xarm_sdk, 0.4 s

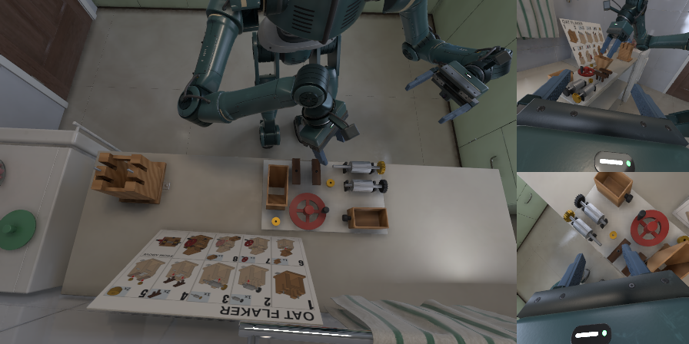R 472 -46 172, 30 36 -88, 68 -73 -6, 67. L 389 218 190, 35 -93 -7, -93 -34 -10, 110. Base. Camera 673 -250 739, -29 2 -96, 14 99 -2
right.set_servo_cartesian([472.0, -46.4, 171.6, -175.9, -27.7, 41.3])
right.set_gripper_position(519)
left.set_servo_cartesian([388.6, 217.7, 190.4, -124.1, -82.8, -125.5])
left.set_gripper_position(850)
base.move(0.0, 0.0, 0.0)

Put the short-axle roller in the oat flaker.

right.set_servo_cartesian([500.7, 6.1, 152.1, -180.2, -22.3, 57.9])
right.set_gripper_position(456)
left.set_servo_cartesian([388.6, 217.8, 190.4, -124.0, -82.8, -125.7])
base.move(0.1, 0.0, 0.0)
